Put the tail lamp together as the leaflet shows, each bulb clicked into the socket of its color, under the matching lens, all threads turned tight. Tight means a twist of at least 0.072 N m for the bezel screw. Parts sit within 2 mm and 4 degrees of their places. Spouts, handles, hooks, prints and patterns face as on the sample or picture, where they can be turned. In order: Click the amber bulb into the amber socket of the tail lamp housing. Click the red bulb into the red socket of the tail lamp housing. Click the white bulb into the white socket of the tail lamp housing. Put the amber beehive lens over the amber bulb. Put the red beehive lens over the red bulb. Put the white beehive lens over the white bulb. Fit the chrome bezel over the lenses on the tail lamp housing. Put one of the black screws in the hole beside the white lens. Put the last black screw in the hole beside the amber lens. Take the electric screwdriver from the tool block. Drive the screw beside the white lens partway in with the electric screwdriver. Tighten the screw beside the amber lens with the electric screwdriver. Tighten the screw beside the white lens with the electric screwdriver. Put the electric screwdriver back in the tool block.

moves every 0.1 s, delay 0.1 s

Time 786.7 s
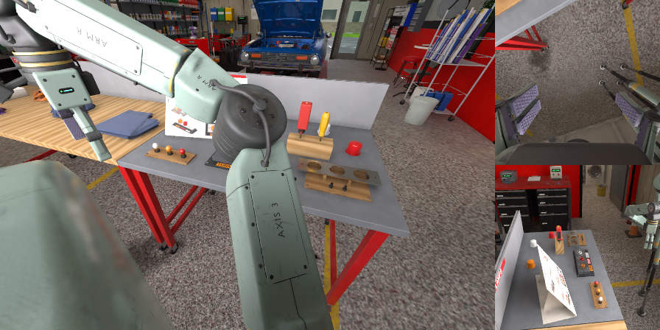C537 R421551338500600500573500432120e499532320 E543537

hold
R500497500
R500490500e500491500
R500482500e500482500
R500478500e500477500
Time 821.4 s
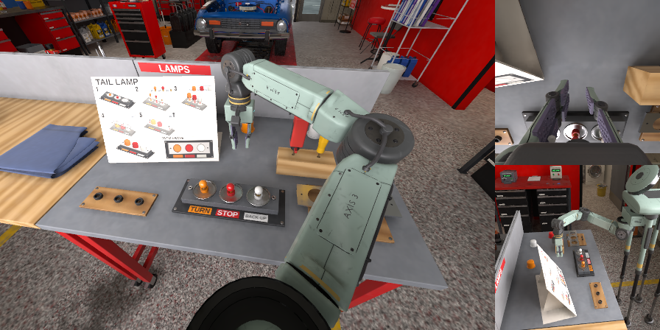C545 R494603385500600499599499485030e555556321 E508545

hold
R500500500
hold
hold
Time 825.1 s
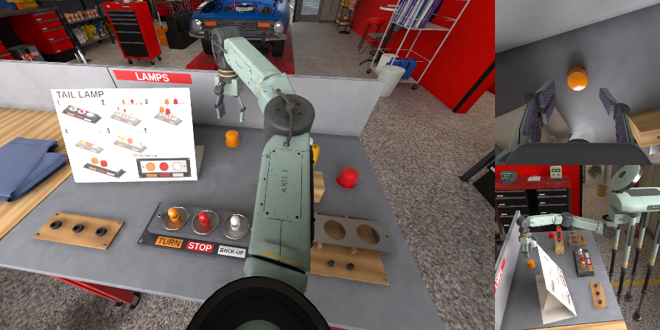C545 R484596417500600500592500460076e519555336 E508545

Re497482494
Re496484495
Re495485495
Re494486495
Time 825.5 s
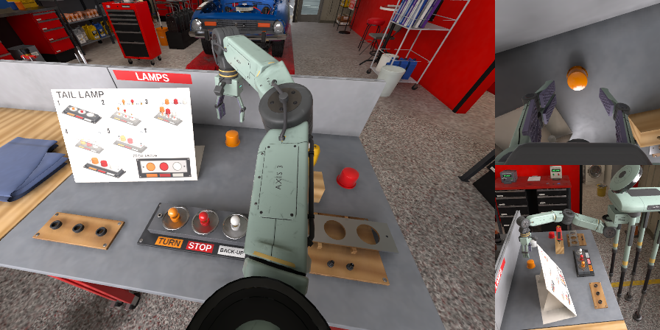C545 R484596417500600500592500460076e518548334 E508545

hold
hold
hold
R500504498
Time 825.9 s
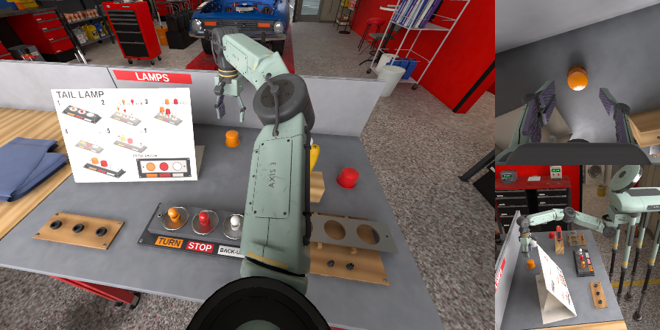C545 R484596417500600500592500460076e517544333 E508545

R499509496500500500487
R499517497
R499524499
R500529500e506506501
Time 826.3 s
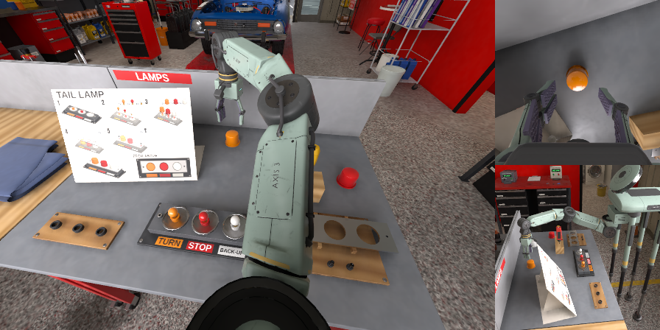C545 R484599416500600500592500460070e519545333 E508545

R500529500
R500528500
R500527500
R500521500
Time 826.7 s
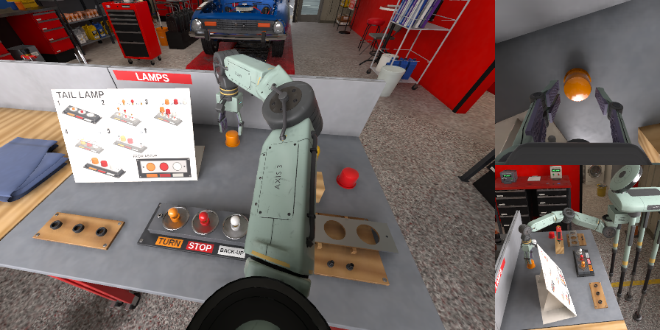C545 R484612416500600500592500460063e521548334 E508545

R500514500
R500506500
hold
R500500500
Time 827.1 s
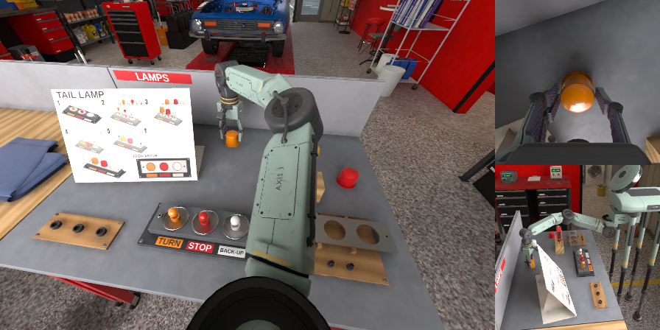C545 R484618416500600500592500460063e522551335 E508545

R500500500500500500488
hold
hold
hold
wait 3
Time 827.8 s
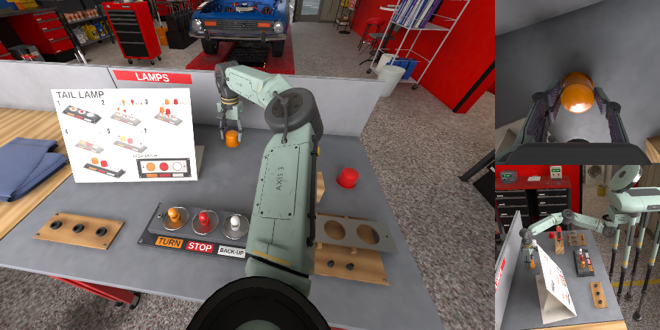C545 R484618416500600500592500460055e522551335 E508545

hold
R500499500500500500495
R500494499
R500487498
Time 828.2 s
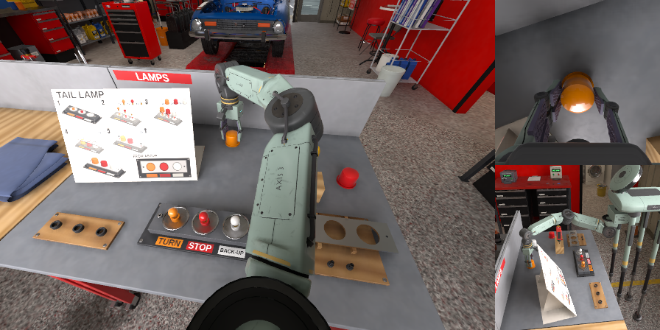C545 R484618416500600500592500460054e522551335 E508545

R499478491
R497475482e514487491
R494482468e529493488
R491493456e539501486
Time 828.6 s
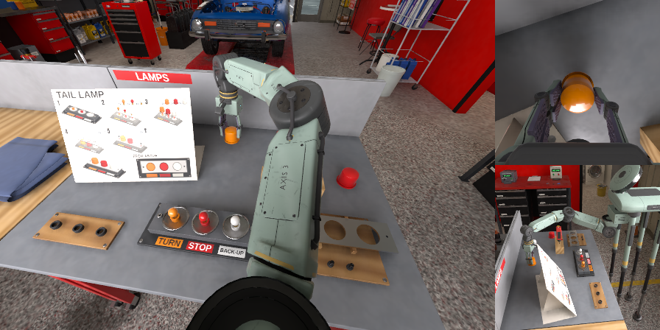C545 R483610412500600500592500460054e525546332 E508545

R490500449e540509487
R489501447e536514489
R487499446e529508488
R486496447e521499488
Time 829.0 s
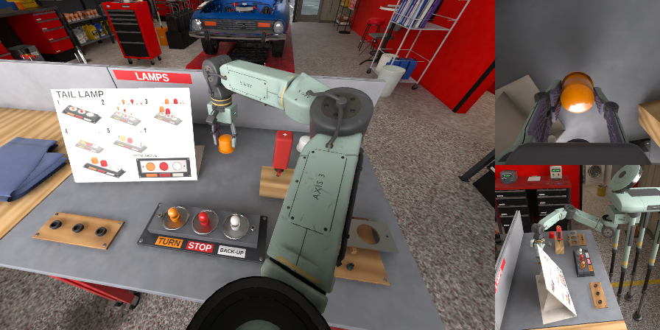C545 R479609392500600501592500460054e541548326 E508545

R485494448e517503491
R484491448e513502492
R483490449e508495492
R482488449e505498496
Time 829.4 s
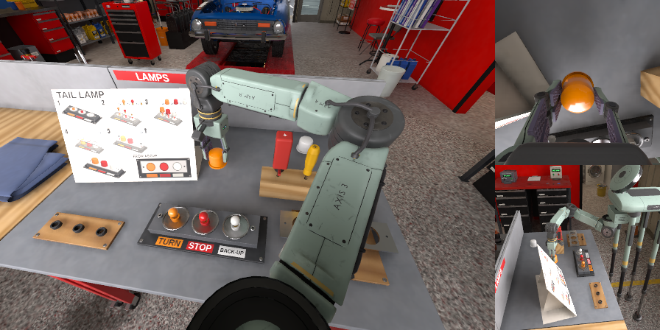C545 R473606370500600501592500460054e549549322 E508545

R480487449e501504501
R478487451e497500502
R476487452
R474485452
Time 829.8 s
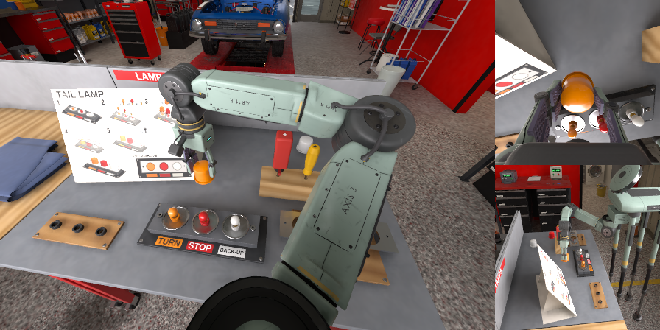C545 R465601350500600501592500460054e550547320 E508545

R473486453e482499511
R474487456e479501513
R477494463e480497510
R482502471e484494506
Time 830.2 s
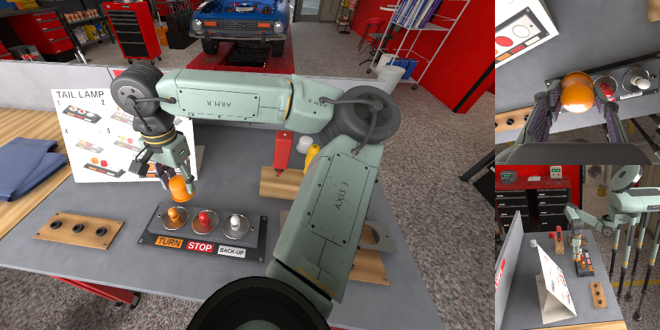C545 R454595330500600501592500460054e544545323 E508545

R489517482e491503506
R495528492
R498527498
R500518499
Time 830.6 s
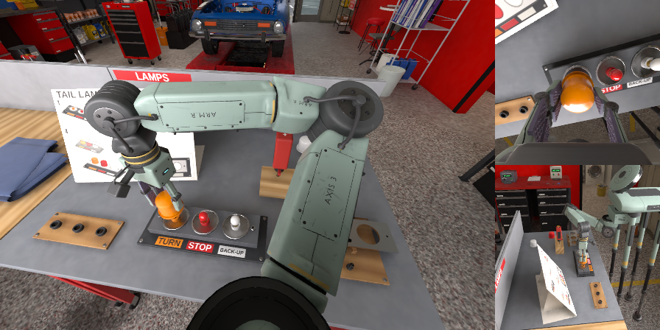C545 R449601322500600500592500460054e539545326 E508545

R500509500
hold
hold
hold
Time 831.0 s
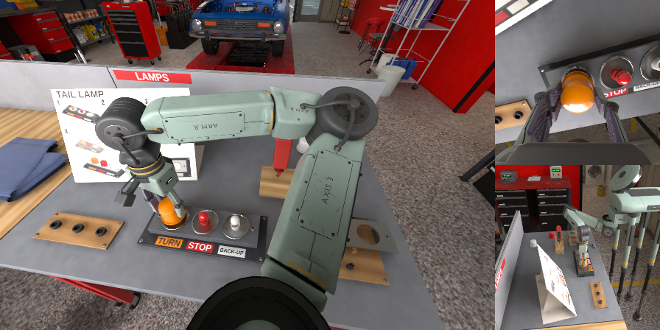C545 R449606322500600500592500460054e539547327 E508545

R500503500
R501507500
R501509500
R500508500
R500508500
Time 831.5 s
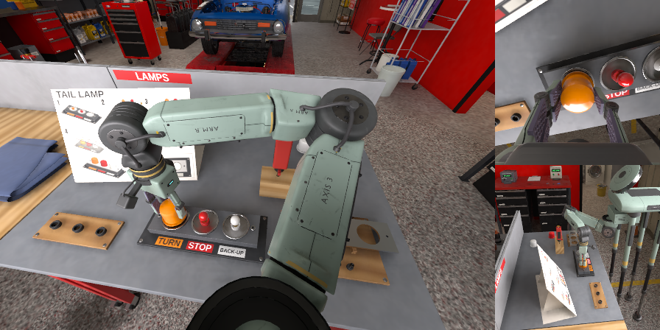C545 R449608322500600500592500460054e540548327 E508545

R500507500
hold
R500501500
hold
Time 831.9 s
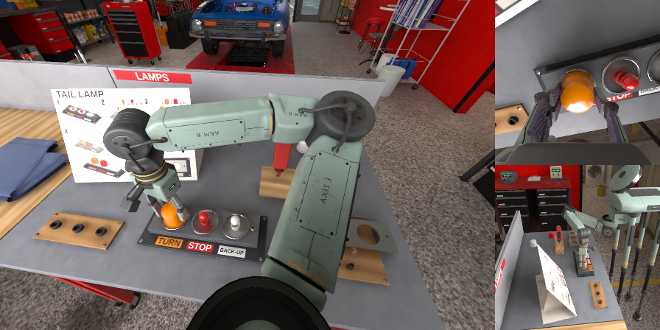C545 R449611322500600500592500460054e540549328 E508545

hold
R500500500500500500510
R500500500500500500508
hold
hold
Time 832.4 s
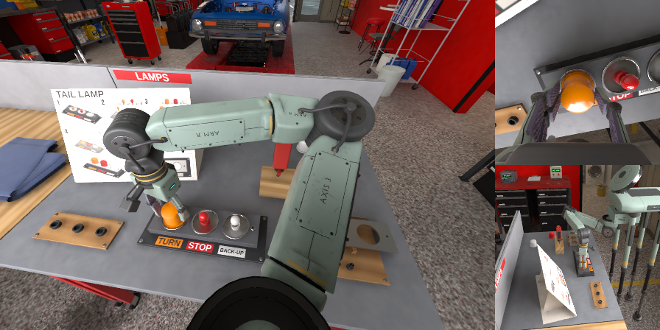C545 R449611322500600500592500460062e540549328 E508545

R500497500
R500491500
R502481500
R504469500500501500500
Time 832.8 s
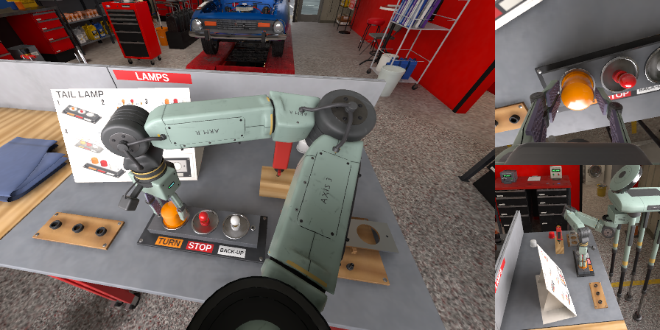C545 R449608322500600500592500460062e540549327 E508545

R513468501500501500514
R526475501500501500500
R540488503500502500500
R549499503
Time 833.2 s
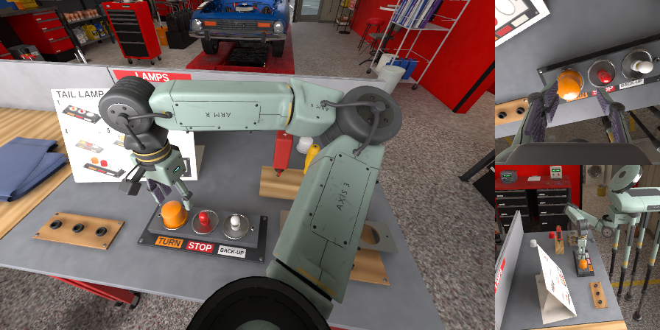C545 R457596322499600500591501459070e545545323 E508545

R554506503500502499500
R554508503500503499500
R555508503500503499500
R555507502500503499500e542511452
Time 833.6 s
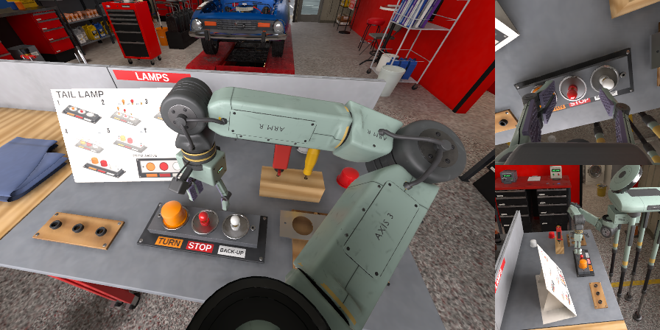C545 R479599323500600500589501455076e565552310 E508545

R554506502500503499500e538502445
R555505502499503499500e532497441
R556504502499503500500e527500440
R554502501500504500500e521504444
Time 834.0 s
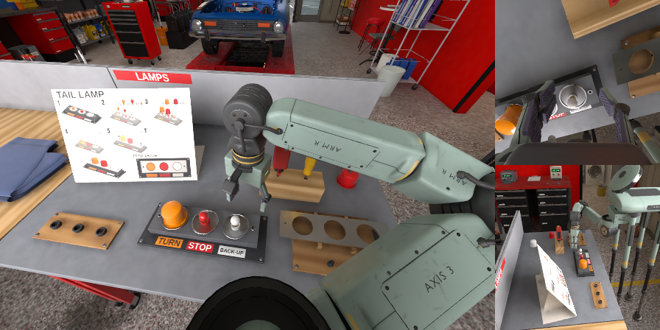C545 R502601324500600500588500452076e581556288 E508545

R556502501500504499500e516499443
R554502501500503499500e511500449
R555502501500504499500e506497451
R555502501500504499500e503496454
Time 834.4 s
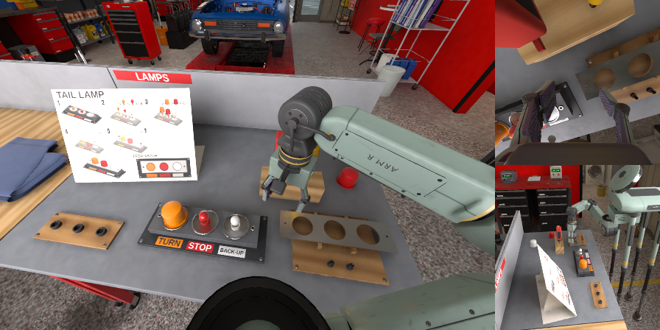C545 R525602324499600500585501447076e588557264 E508545

R556501502500504499500e501499461
R555501504500504499500
R553501508500505499500e499499479
R551500515500506499500e496487488
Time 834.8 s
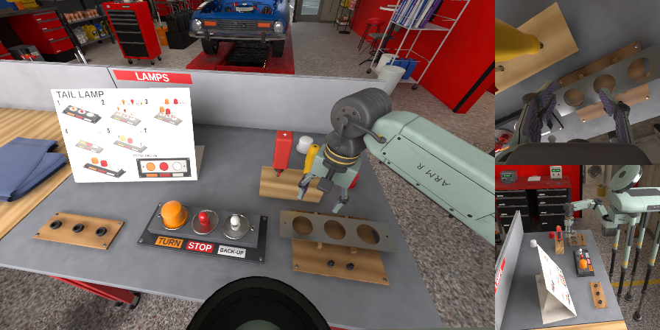C545 R548602326499600500582500442076e589558248 E508545

R550497523500507499500e497488501
R545496531500508499500e500496516
R539496537500509499500e500497527
R534495542501510499500
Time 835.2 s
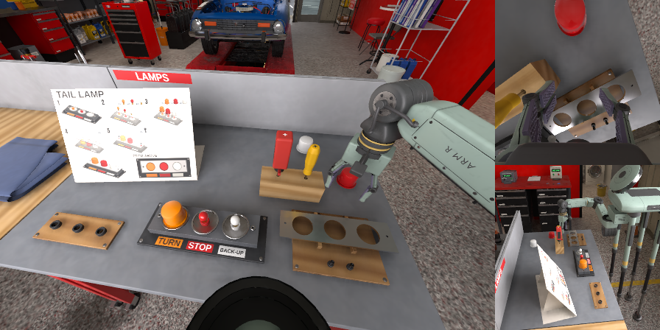C545 R569601335499600499575500434076e588555247 E508545

R530494546501510499500
R528495546501510499500
R524502541501509499500
R517514531500508499500
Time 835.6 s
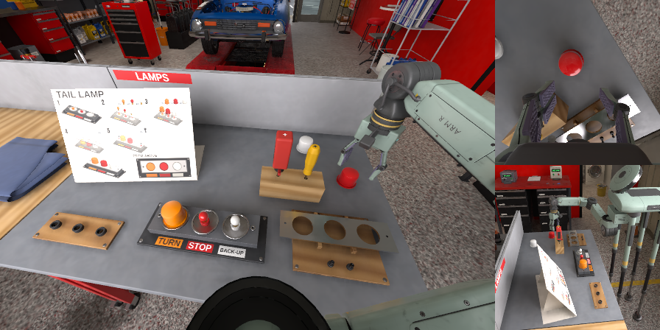C545 R582599353499600499565500424076e587553263 E508545

R509520521500505499500
R503519511501503499500
R500513504
hold
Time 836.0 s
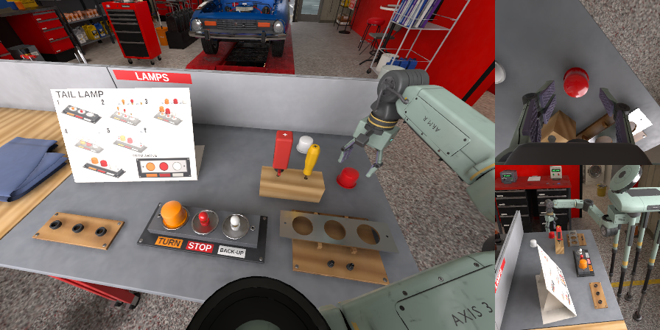C545 R586607360500600499559500419076e587557271 E508545

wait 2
R499500500
hold
R499503501
R498507501
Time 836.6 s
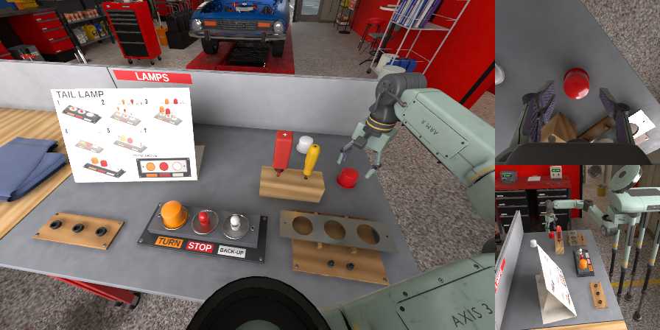C545 R586607360500600500559500419076e587557271 E508545

R498514501500500500486
R499521500
R500523499
R500518500
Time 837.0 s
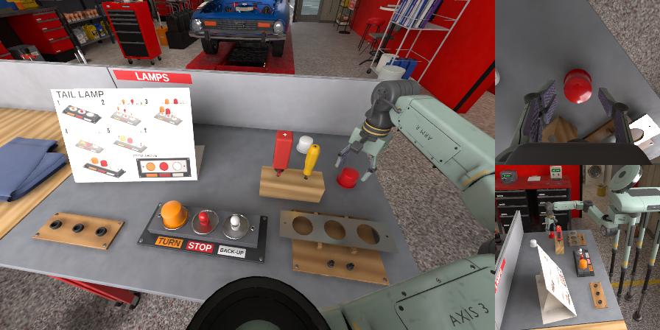C545 R585613361500600500559500419069e588560271 E508545

R500510500
R499504500
hold
R500500500
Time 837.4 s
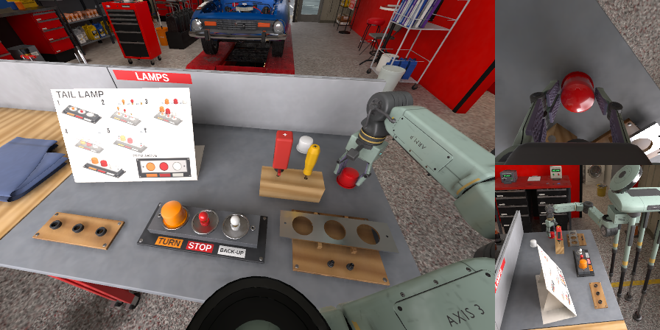C545 R585618361500600500559500419062e588562270 E508545

R500500500500500501488
hold
hold
hold
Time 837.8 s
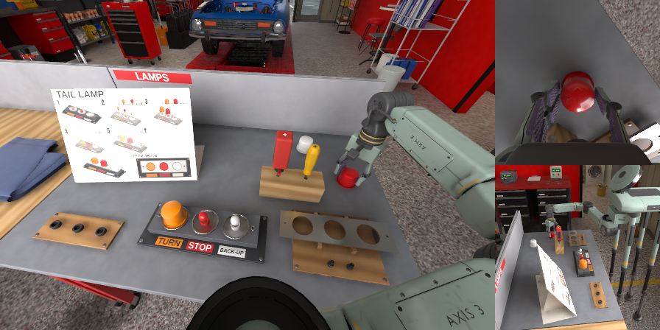C545 R585618361499600500559500419057e588563270 E508545

hold
hold
R500497500500500500495
R500491500
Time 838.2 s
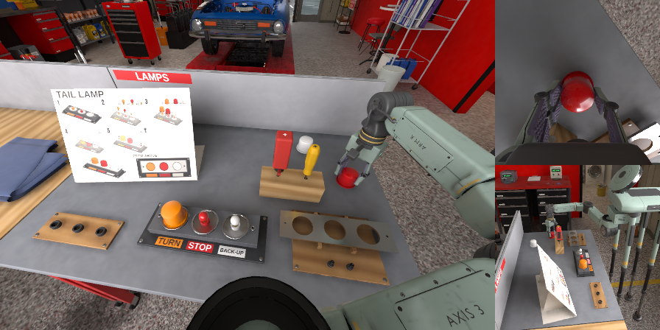C545 R585618361499600500559500419054e588563270 E508545

R497480496
R492470489500501500500
R484466479500502499500
R475470468500503500500
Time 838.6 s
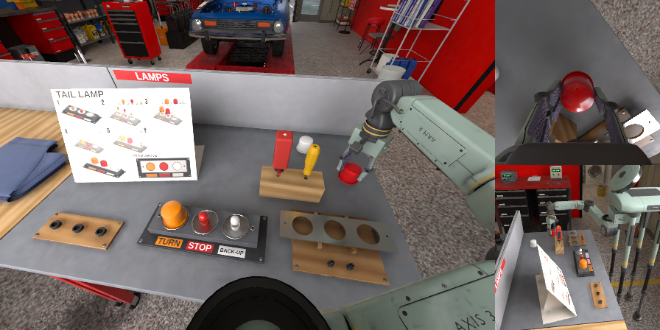C545 R583608358500600500558500419053e588559269 E508545

R470478462499503500500
R467482459499503501500
R465484460499503501500
R461486461499503501500
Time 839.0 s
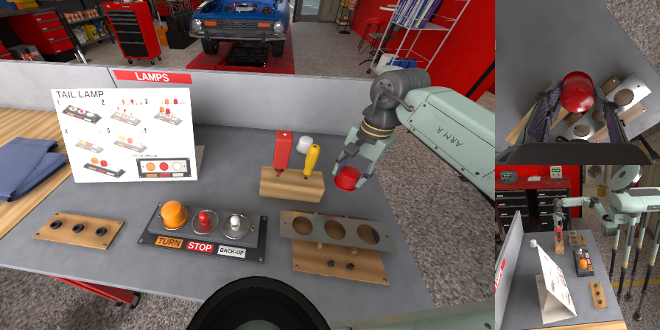C545 R570599342501600501555500416053e588552256 E508545

R457488465499503501500
R454491471499504501500e494486485
R450494477499504501500e494484494
R446497484499504501500e494484504
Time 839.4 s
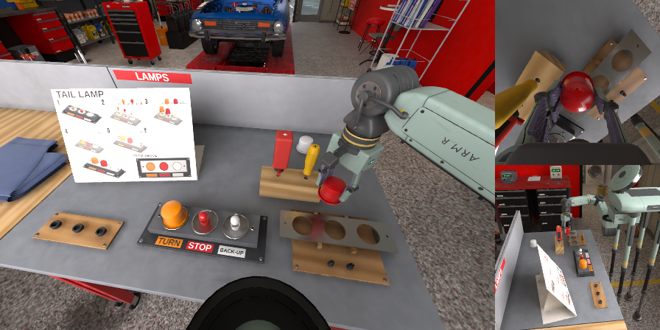C545 R552594328501600500551500414053e586547246 E508545

R443499490500503501500e498493518
R443502495500503501500e501501530
R442502497500504502500e501505540
R443502497500504501500e497501544
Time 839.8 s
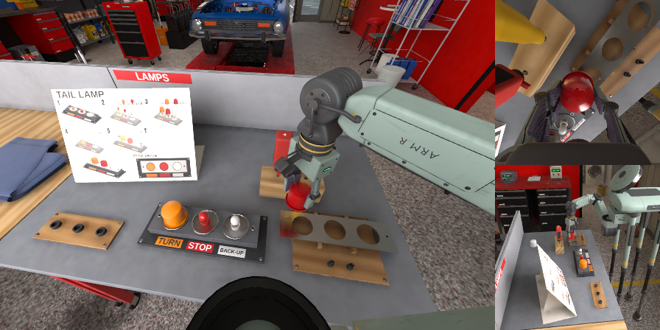C545 R529595324501600500546500411053e584543252 E508545

R443501497500503501500e494501549
R442499496500503501500e489501554
R443498496499503501500e485503558
R444497495500503501500e480503559
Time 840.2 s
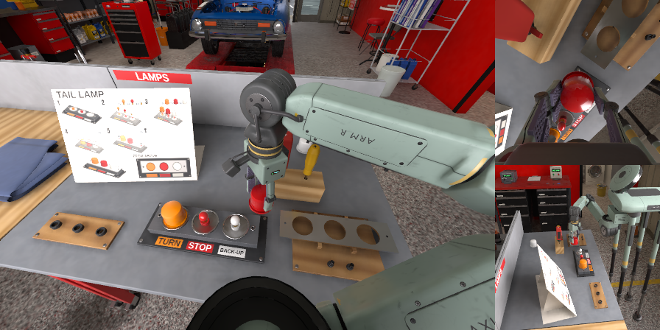C545 R505594323501600500542500409053e582543272 E508545

R444495494500502501500e474498556
R444494493500502501500e467496555
R449497493500502501500e466498549
R456503494500502501500e468506545
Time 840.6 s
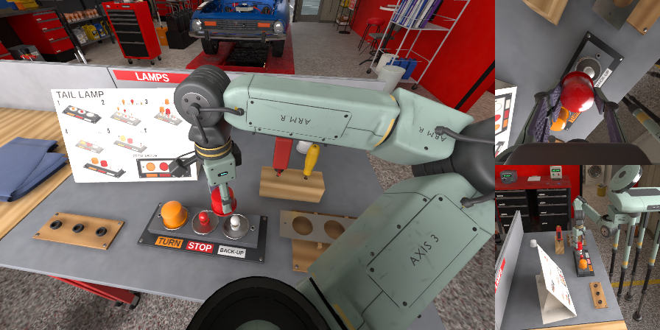C545 R482593320501600500539500408053e571542296 E508545

R469514496e476513535
R483526498500501501500e488515521
R493530500
R498524500
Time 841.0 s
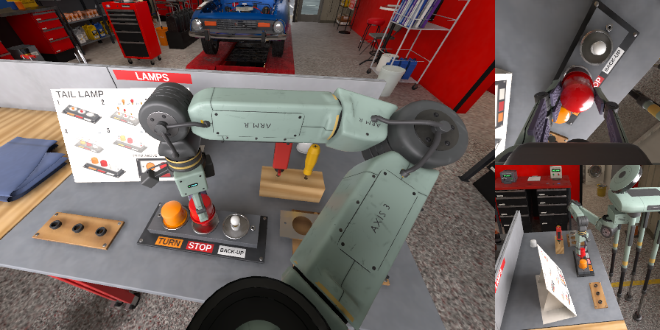C545 R470600319500600500537500407053e560545311 E508545

R500514500
R500505500
R501501500
hold
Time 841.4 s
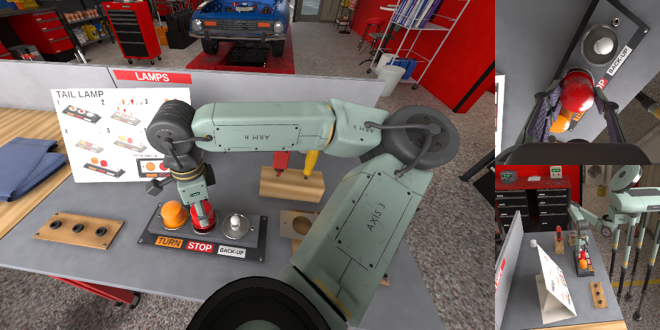C545 R470605319500600500537500407053e560548312 E508545

hold
R500503500
R500507500
R500510499
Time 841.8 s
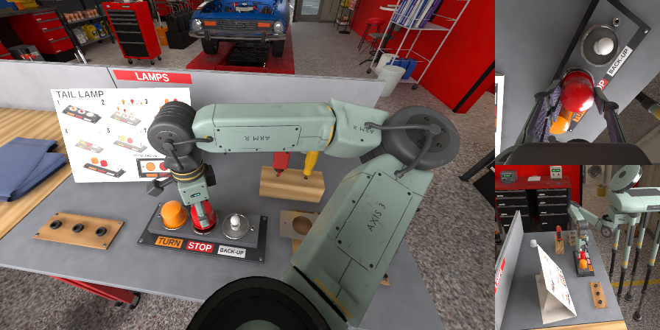C545 R470606319500600500537500407053e560548312 E508545

R500509499
R500508500
R500506500
R500504500
